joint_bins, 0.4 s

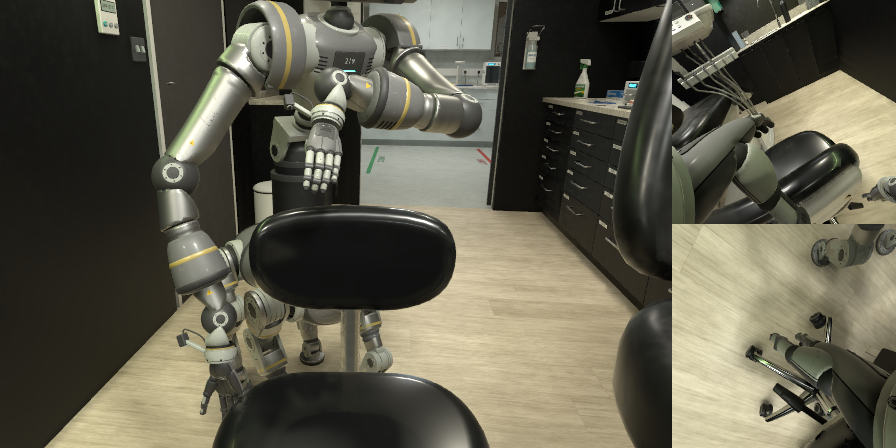R joints 27 45 -57 59 -8 -20 -49, 399 -460 403, 56 -64 -52, -16 54 -83, 40, tips 59 73 73, 29 122 79, 5 129 86, -19 123 80, -40 102 72. L joints 93 -6 -85 107 34 -83 80, 469 -262 871, -13 -21 -97, -84 54 0, 81, tips 13 31 89, 18 -110 89, 3 -111 91, -11 -111 87, -25 -104 71. Torso joints 143. Camera 1166 -722 1062, -76 57 -30, 60 80 0

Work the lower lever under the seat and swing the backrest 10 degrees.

135 103 130 114 120 114 128 89 128 128 128 127 118 137 128 119 137 129 118 137 130 121 136 120 128 120 122 118 136 128 255 129 121 135 128 131 131 128 131 130 128 134 133 129 131 131 128
